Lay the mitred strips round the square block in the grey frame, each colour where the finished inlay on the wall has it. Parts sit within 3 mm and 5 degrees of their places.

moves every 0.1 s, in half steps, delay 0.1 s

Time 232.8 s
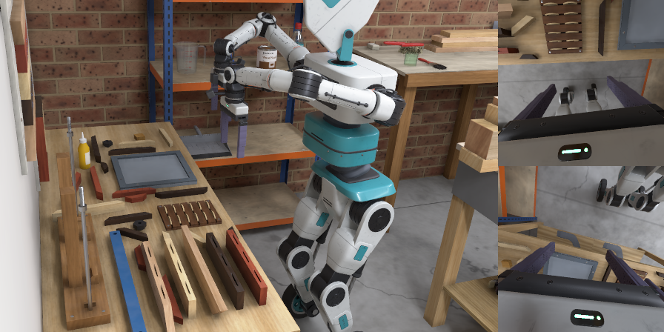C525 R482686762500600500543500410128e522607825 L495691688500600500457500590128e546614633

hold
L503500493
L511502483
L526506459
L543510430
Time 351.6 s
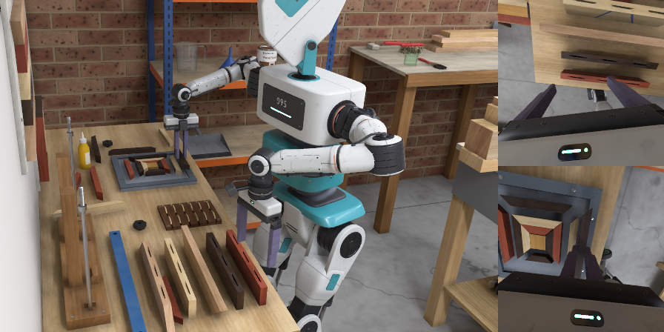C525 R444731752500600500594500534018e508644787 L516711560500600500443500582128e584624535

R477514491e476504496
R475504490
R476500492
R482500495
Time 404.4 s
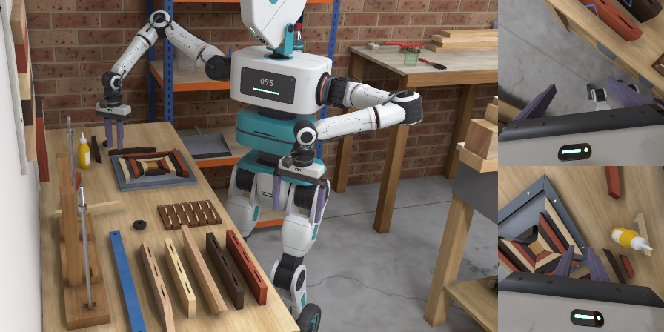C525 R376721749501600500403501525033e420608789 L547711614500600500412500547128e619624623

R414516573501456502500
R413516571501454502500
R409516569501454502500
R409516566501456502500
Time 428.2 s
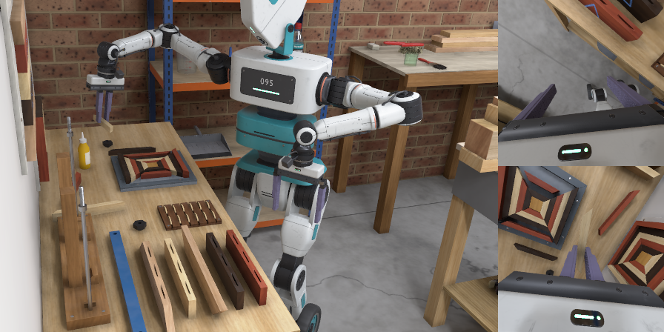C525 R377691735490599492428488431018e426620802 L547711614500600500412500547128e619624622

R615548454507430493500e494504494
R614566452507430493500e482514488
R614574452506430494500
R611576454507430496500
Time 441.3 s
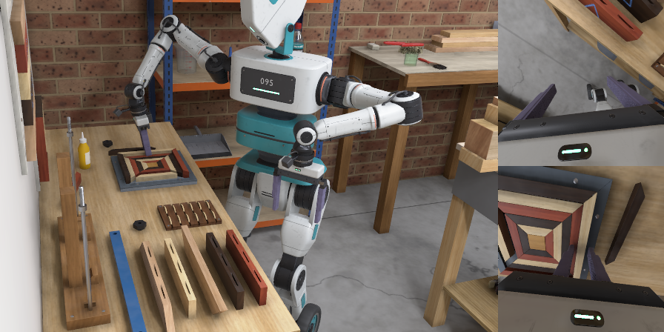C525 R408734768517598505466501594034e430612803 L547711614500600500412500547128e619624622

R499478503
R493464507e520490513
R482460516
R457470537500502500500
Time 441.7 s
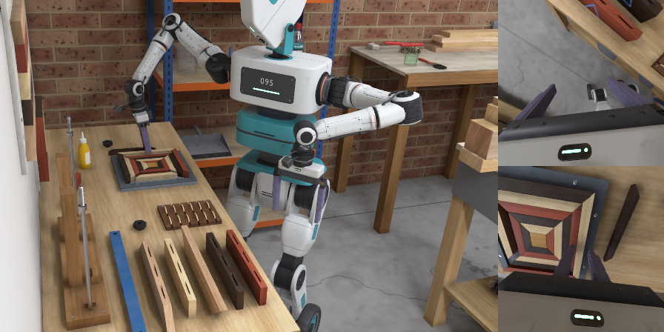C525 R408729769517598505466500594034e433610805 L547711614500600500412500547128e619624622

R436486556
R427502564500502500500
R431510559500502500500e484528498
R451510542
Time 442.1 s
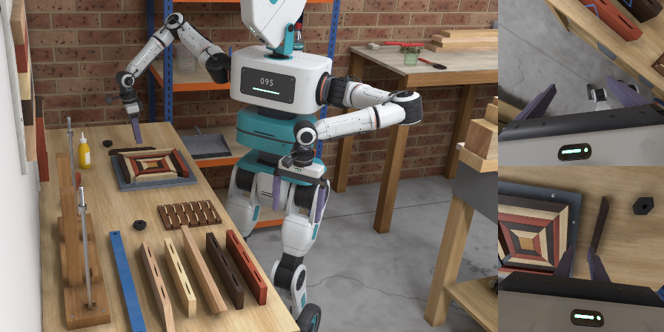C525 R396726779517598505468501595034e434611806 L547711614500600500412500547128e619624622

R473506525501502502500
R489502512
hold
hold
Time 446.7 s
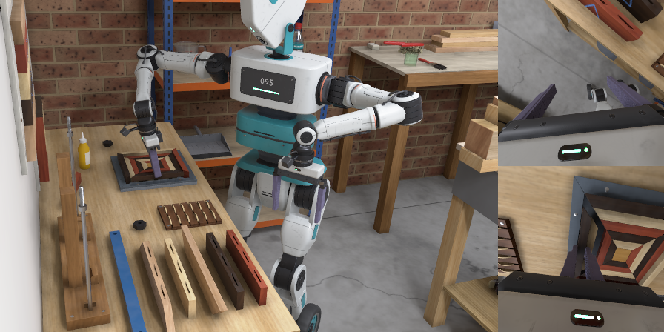C525 R425733717516598506466500594018e410638782 L547711614500600500412500547128e619624622

R494500516
R499500506
R503500491
R509500477
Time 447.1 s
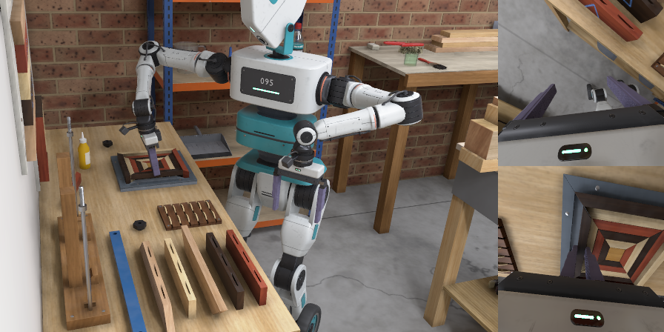C525 R424733720516598506466500594018e411636784 L547711614500600500412500547128e619624622

R508508476
R506518484500500500515
R503516493
R501508497
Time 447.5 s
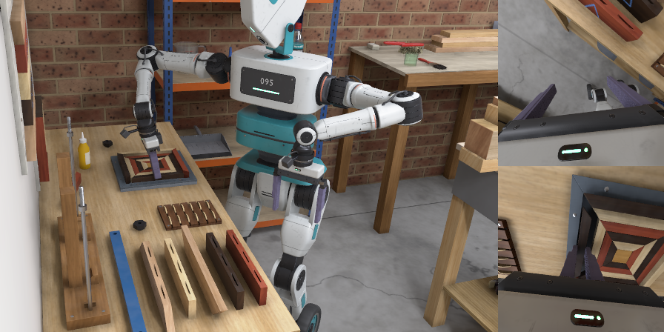C525 R426736716517598506466500594018e409640780 L547711614500600500412500547128e619624622

hold
hold
hold
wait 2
R500488500
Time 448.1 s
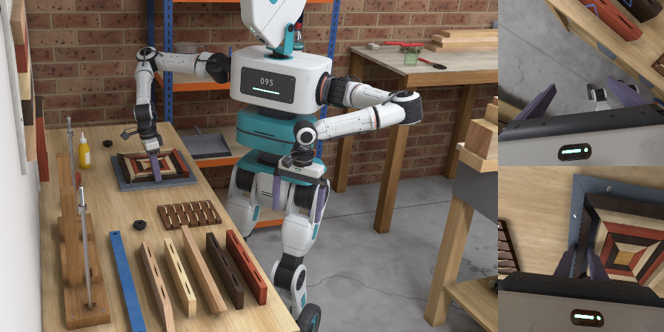C525 R426736716516598506466500594033e409640780 L547711614500600500412500547128e619624622

R497474499
R489456498498494501500
R476444492498486504500
R448444482497472507500
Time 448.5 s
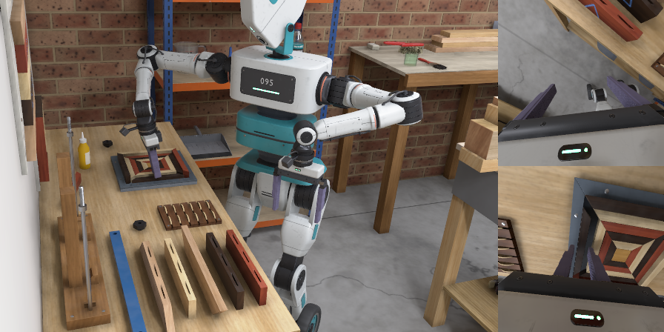C525 R424729715515599506463500593033e410637782 L547711614500600500412500547128e619624622

R419454471497458509500
R403474465492450510500
R397492462490446511500
R395498463490444511500
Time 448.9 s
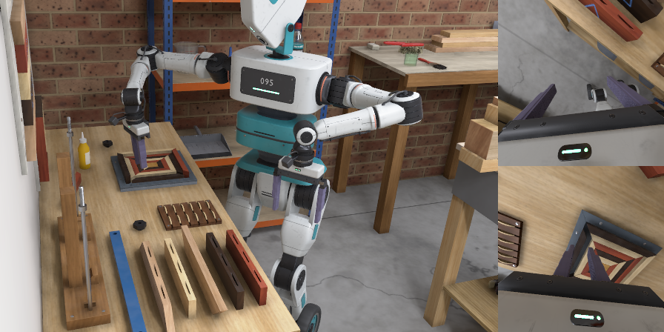C525 R406721709507600505435501576033e409640778 L547711614500600500412500547128e619624622

R395502463488444510500
R395504463487444509500
R395504463487444509500
R394508461485444507500
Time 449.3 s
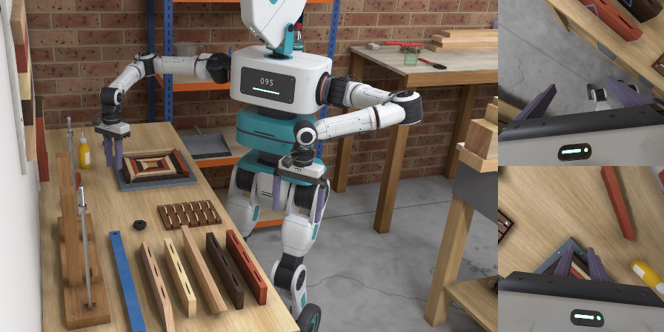C525 R386721702501600499412501547033e407643774 L547711614500600500412500547128e619624622

R394512461485444507500
R398516464484446505500
R407514467486452504500
R434510476489466502500
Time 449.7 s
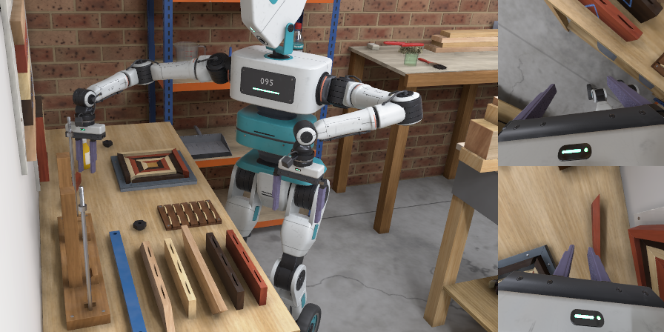C525 R363724694500599488400501507033e405649764 L547711614500600500412500547128e619624622

R462506486494480502500
R484504494
hold
hold
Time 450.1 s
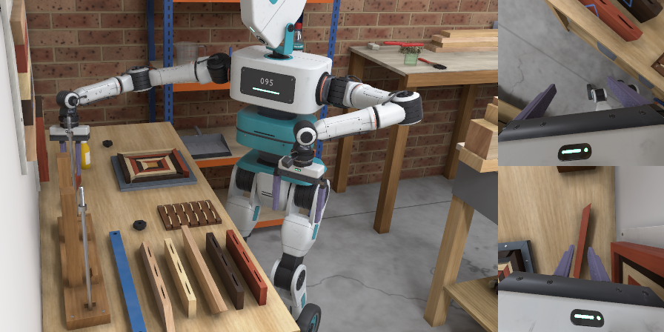C525 R354725690503598483401501490033e405653755 L547711614500600500412500547128e619624622

R498500501
hold
R500502500
R502514499
R502526496
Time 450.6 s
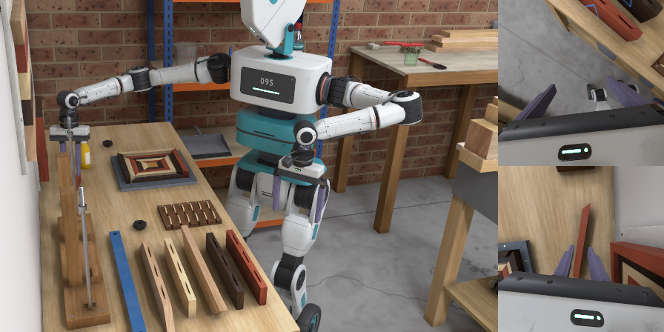C525 R354726690502598483400500490033e405653755 L547711614500600500412500547128e619624622

R503538493
R503542493
R501536494499502503500
R500526496499502503466
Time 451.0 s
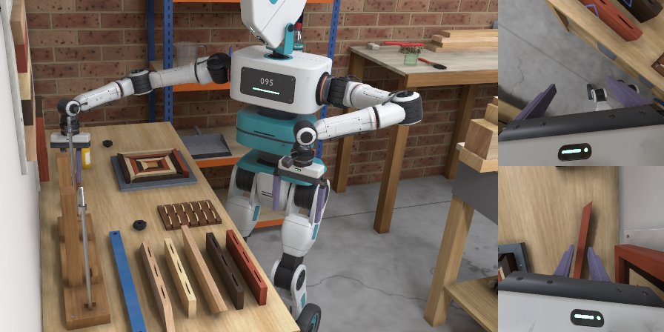C525 R354734689502598483400500490033e406656753 L547711614500600500412500547128e619624622

R500514500500500500500
R500506500
hold
hold
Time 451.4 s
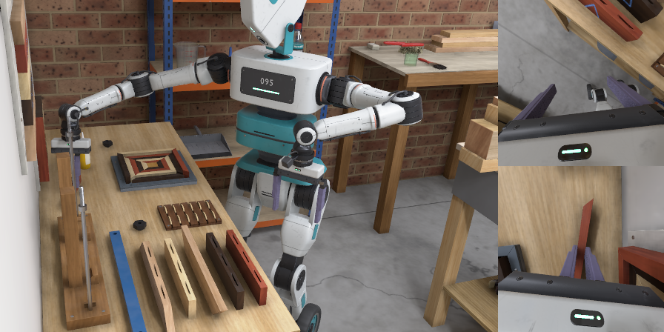C525 R354736689501598483400500491019e406657753 L547711614500600500412500547128e619624622

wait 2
R500488500
R502474499
R509454503500492500500
R524442511500482500500
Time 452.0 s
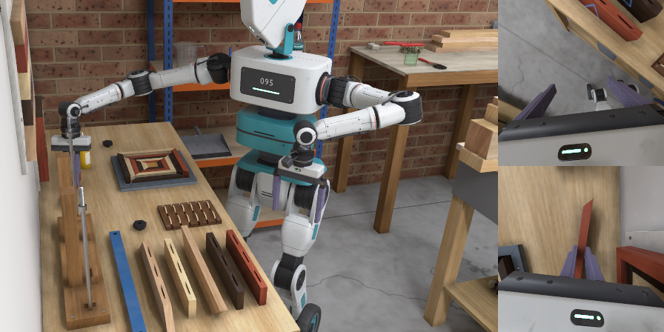C525 R355733689501599483401500490019e405656753 L547711614500600500412500547128e619624622

R554440520500462500500
R582448528499442498500
R599470536501430497500
R603488538501424497500
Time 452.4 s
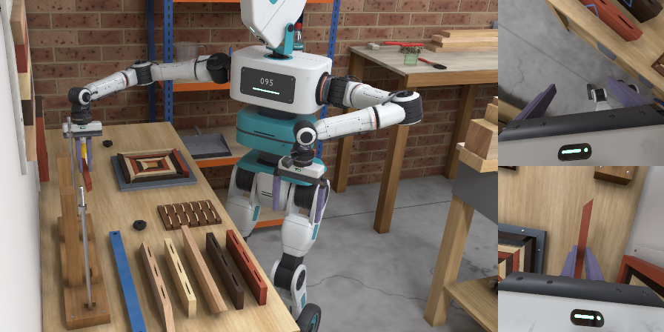C525 R368721694506598484409499458019e406649765 L547711614500600500412500547128e619624622

R606498539501422497500
R606500539501422497500
R608502537502422499500
R606502539502424499500
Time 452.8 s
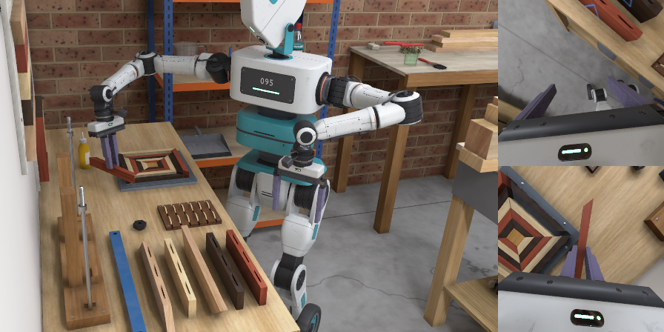C525 R391720702514599491448499414019e408642776 L547711614500600500412500547128e619624622

R606500539501424497500
R606500539501424497500
R602502536501426497500
R591502534502432499500
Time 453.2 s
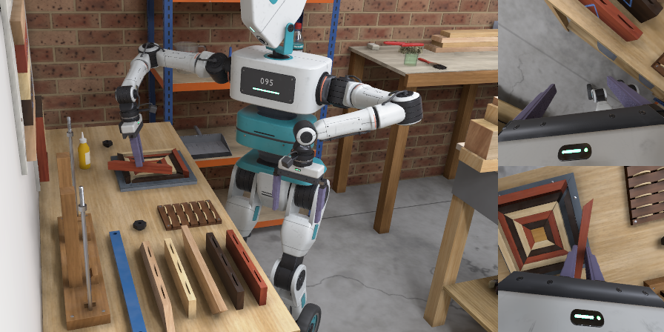C525 R414720710516599500503500400019e410636782 L547711614500600500412500547128e619624622

R563500524502454499500
R534500512501476497500
R515500505501490497500
hold
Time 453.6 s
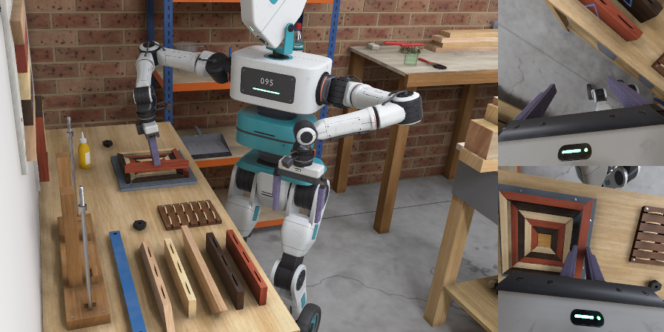C525 R426720715516598506534500406019e411635783 L547711614500600500412500547128e619624622

hold
R500500500500500500500
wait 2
R507512481
R513526468
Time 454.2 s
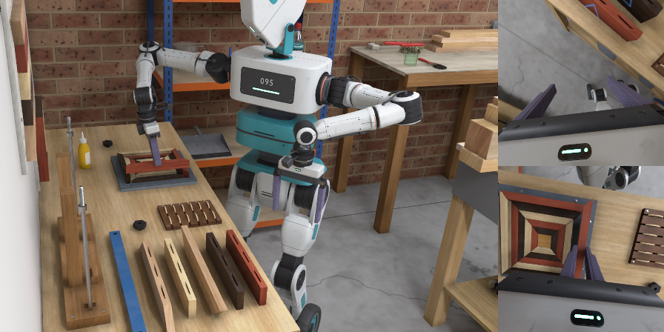C525 R426721714516598506534500406019e411635783 L547711614500600500412500547128e619624622

R508540476
R501544494
R497532509498500501500
R491516520
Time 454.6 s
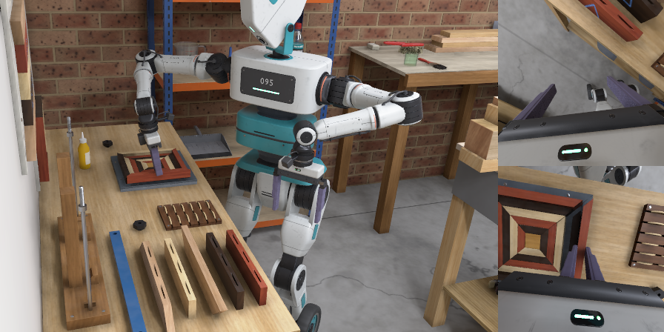C525 R428729711517598506534500406019e409642778 L547711614500600500412500547128e619624622

R489504524
R491500523
R494500516
R495500508499500503500
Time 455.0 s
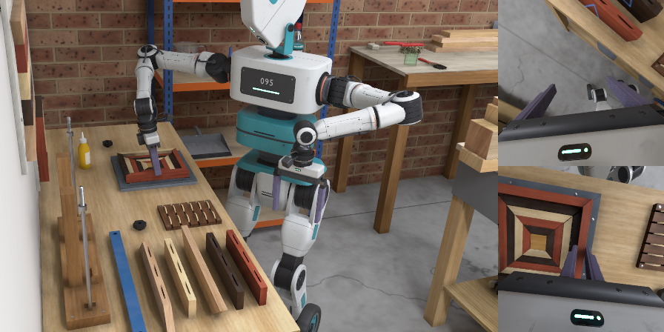C525 R426731716516599506534500406019e410637782 L547711614500600500412500547128e619624622

R500502504
R502504503499500503500
R504506502
R504508502
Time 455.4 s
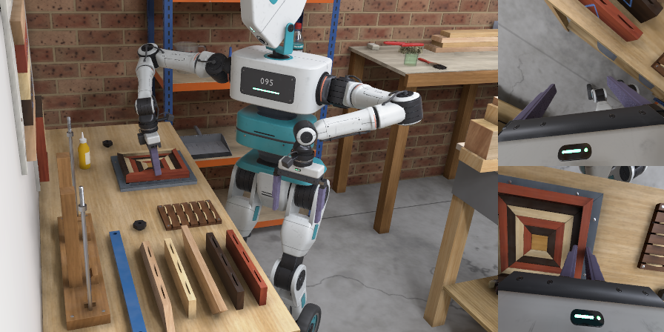C525 R426731716514599505534500406019e410637782 L547711614500600500412500547128e619624622

R500510500502500499500
R497510499502498496500
hold
hold
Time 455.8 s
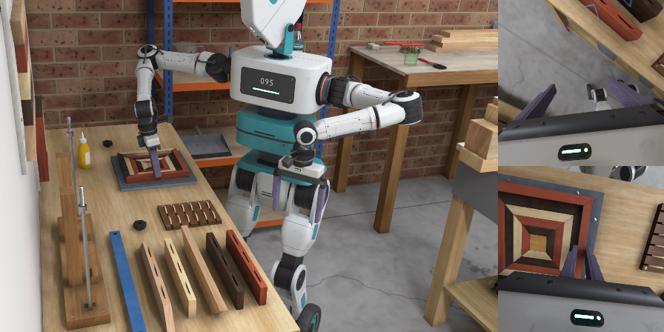C525 R426733716516599506534500406019e410638781 L547711614500600500412500547128e619624622

R500500500500500500500
hold
R499500498500500500515
hold
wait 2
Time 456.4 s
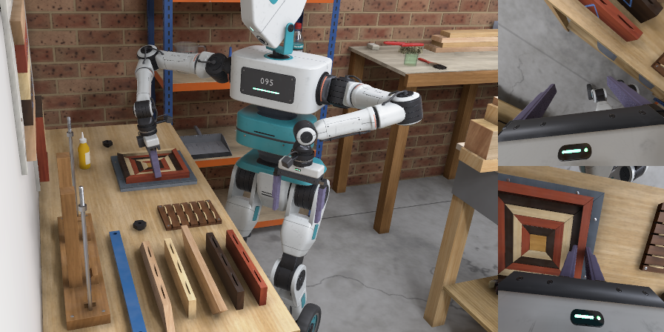C525 R426733716516599506534500406029e410638781 L547711614500600500412500547128e619624622

hold
hold
R501486502
R502468499
R507450493499500503500
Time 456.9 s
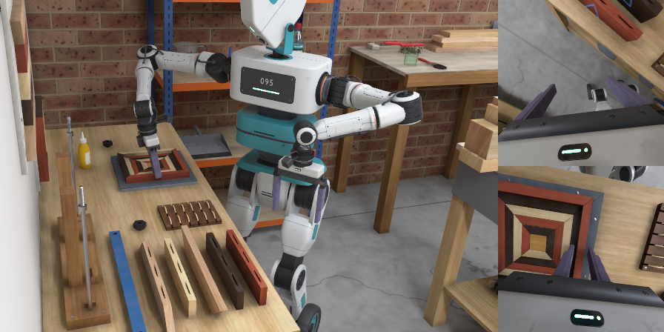C525 R426732716516598506534500406034e410638782 L547711614500600500412500547128e619624622

R519436485498500504500
R540430467497500509500
R562430448495500515500
R571430440494500516500e477558427
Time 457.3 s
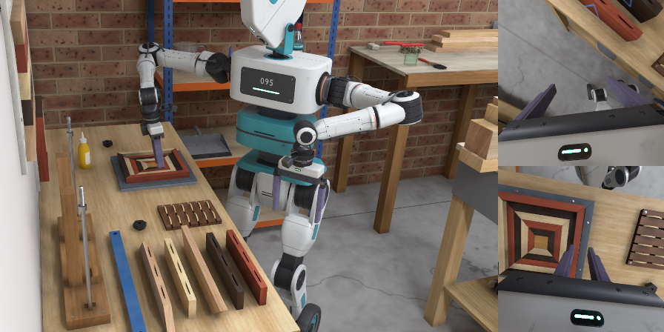C525 R431719712512599504534500406034e410636782 L547711614500600500412500547128e619624622

R567432442495500515500e473554403
R547448458496500512500e482540414
R525466476
R513482491
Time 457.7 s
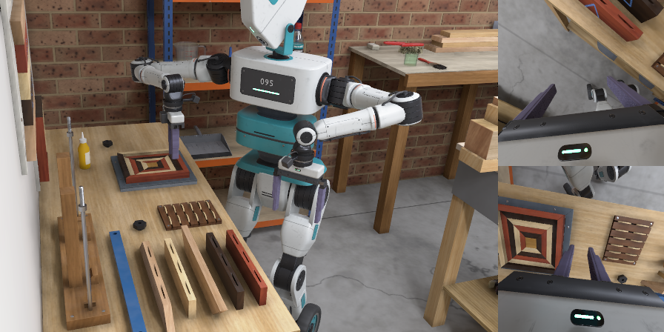C525 R444704700500600500534500406034e405648762 L547711614500600500412500547128e619624622

R507494496500500500500
hold
hold
hold
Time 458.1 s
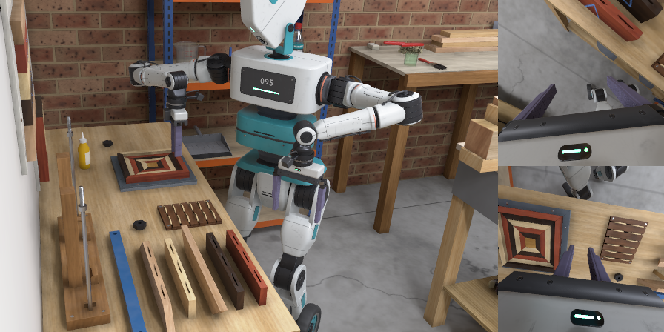C525 R446703699500600500534500406034e405649760 L547711614500600500412500547128e619624622

hold
hold
hold
hold
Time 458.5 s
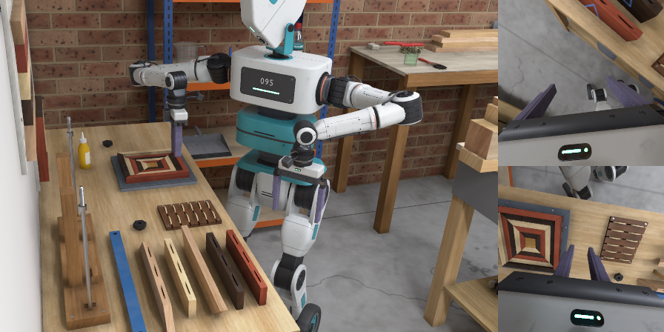C525 R446703699500600500534500406034e405649761 L547711614500600500412500547128e619624622

hold
hold
hold
hold
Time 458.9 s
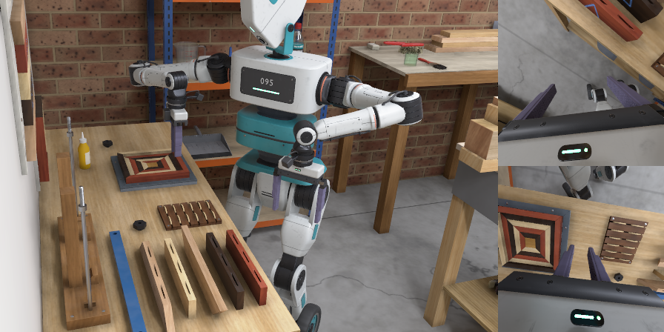C525 R446703699500600500534500406034e405649761 L547711614500600500412500547128e619624622

done
